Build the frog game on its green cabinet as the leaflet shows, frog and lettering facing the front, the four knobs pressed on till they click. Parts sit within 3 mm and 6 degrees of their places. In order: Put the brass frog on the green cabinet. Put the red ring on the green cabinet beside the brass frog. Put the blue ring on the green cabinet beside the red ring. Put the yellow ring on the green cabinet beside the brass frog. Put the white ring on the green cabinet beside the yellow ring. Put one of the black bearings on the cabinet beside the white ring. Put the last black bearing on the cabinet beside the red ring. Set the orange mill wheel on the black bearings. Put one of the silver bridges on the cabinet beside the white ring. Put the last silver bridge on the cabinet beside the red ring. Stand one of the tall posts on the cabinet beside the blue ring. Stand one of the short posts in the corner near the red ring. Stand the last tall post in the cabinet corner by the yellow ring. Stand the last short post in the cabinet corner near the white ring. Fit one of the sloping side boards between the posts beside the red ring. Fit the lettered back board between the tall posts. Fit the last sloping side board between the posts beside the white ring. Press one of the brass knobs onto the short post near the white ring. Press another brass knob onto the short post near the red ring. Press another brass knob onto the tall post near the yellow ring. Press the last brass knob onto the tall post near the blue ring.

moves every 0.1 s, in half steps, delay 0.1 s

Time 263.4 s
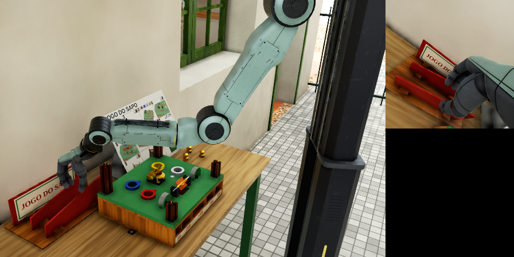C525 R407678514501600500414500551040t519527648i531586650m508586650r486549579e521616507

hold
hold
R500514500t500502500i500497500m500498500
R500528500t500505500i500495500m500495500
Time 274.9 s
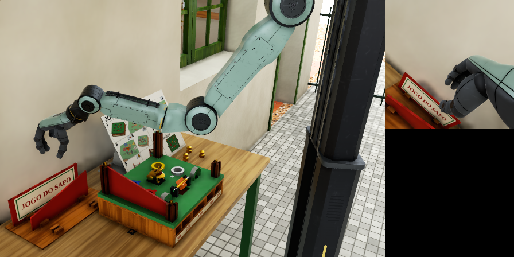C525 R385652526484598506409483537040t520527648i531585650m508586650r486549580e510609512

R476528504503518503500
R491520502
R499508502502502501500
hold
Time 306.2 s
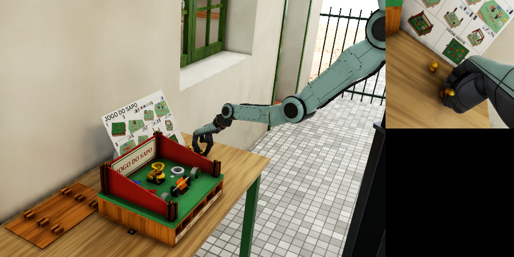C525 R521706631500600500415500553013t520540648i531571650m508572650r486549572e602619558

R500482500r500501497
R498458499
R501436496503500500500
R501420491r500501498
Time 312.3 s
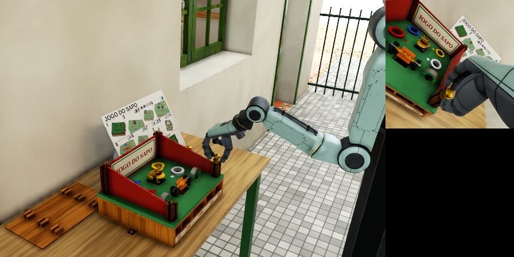C525 R530667553499599511414494551032t519531648i531582650m508581649r486549579e637640512

R502462518t500489500i500511500m500511500
R506470553497502500500t500491500i500509500m500508500
R500484589496502499500
R487496614494500498500
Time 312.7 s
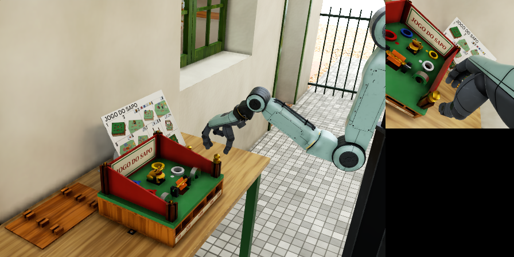C525 R531660560499600509415494552054t519520648i531593650m508592649r486549580e634640513

R472502622
R457504622497500500500
R448510618497500500500
R441518613497500500500
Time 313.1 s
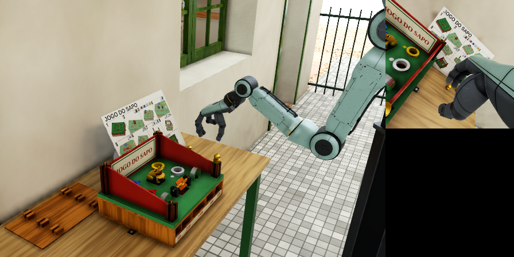C525 R524660587500600505414497551056t519519648i531594650m508593649r486549580e620637525

R441528603
R444536588499502502500
R448542576
R457548560500500500500
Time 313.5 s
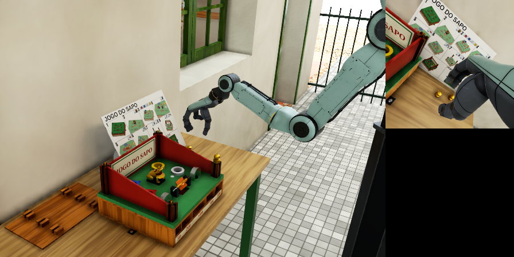C525 R511666609500600502415499552056t519519648i531594650m508593649r486549580e606629540

R465556549
R468560541500500503500
R472568532
R480574520499500502500
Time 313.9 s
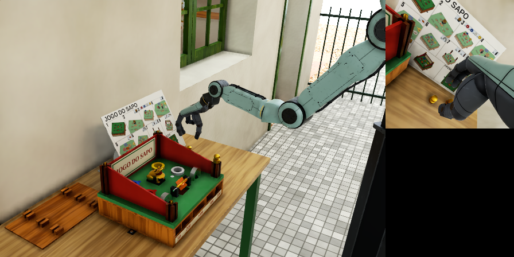C525 R504678620500600501414500552056t519519648i531594650m508593649r486549580e597620550

R489566509
R493548503
R497528498
R498512496
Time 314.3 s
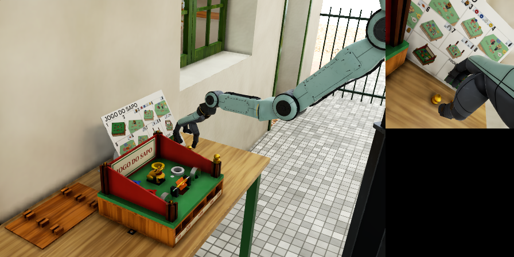C525 R502690623500600500414500552056t519519648i531594650m508593649r486549580e593615555

hold
hold
hold
R500502500
R500506500500504500500t500504500i500498500m500498500
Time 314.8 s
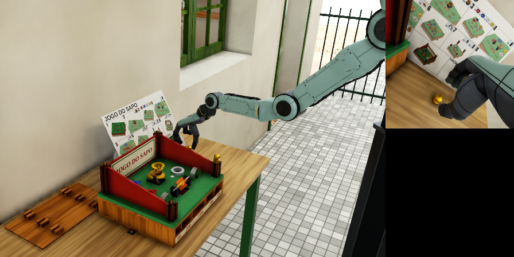C525 R502691622500600500414500552056t519519648i531594650m508593649r486549580e593615555

R500516500500510500500t500507500i500494500m500495500
R498530499500518500500t500510500i500491500m500491500
R498544499500526500500t500511500i500489500m500489500
R498552499500528500500t500510500i500489500m500489500
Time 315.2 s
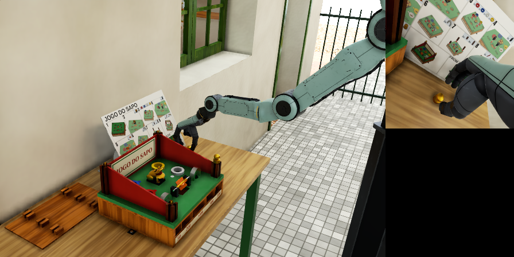C525 R502694622500600500419500558045t519525648i531589650m508589649r486549580e592615554

R498546499500518500500t500509500i500489500m500489500
R499536502500508500500t500509500i500489500m500489500
R500526500t500509500i500490500m500494500
R500518500t500502500i500495500m499500500
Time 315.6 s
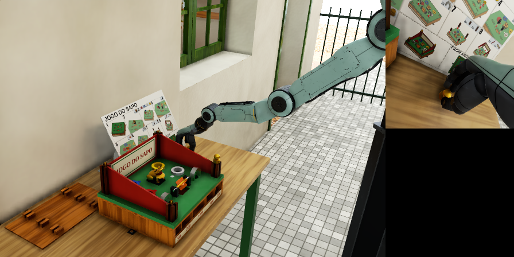C525 R502703622500600499428500569022t519535648i531577650m508577650r486549580e587611556

Rt501503499i499499499m500499499
Rt502509497i499497498m500495498r500500497
Rt502513496i499495498m500492498r500500496
Rt501510497m500494498
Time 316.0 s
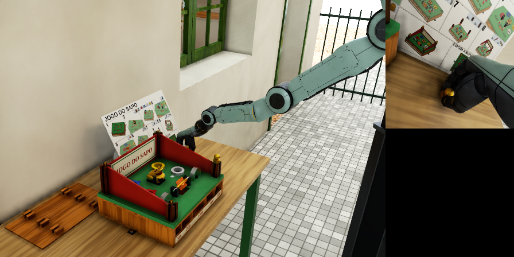C525 R502706622500600499428500569016t519538649i531572650m508574650r486549580e586609556

Rt500510497m499493498r500500497
Ri499494498r500500497
Rr500500497
Rr500501497
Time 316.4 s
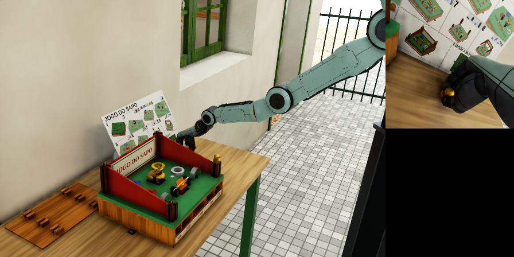C525 R502706622500600499428500569014t520539648i531572650m508572650r486549575e586609556

Ri499495499r500501497
hold
Rr500501497
hold
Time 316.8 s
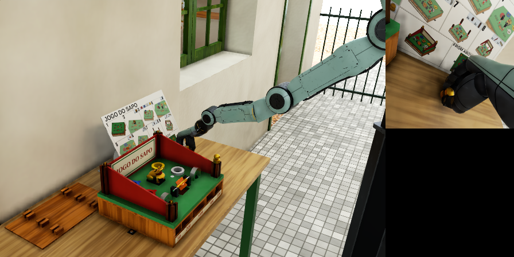C525 R502706622500600499428500569014t520539648i531571650m508572650r486550571e586609556

R499506502
Rr500501498
Rt500512496m500494497
Rt500514496i498494498m500493497
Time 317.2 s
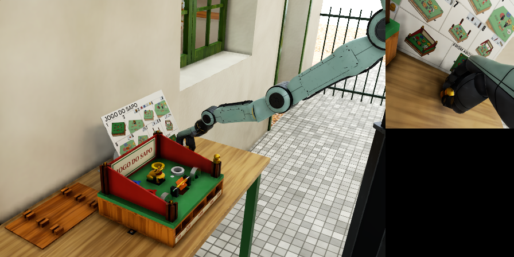C525 R502706622500600500428500569013t520539648i531571650m508572650r486551569e586609557

Rt500516495i498493497m500492496
hold
R499490502
R497470500
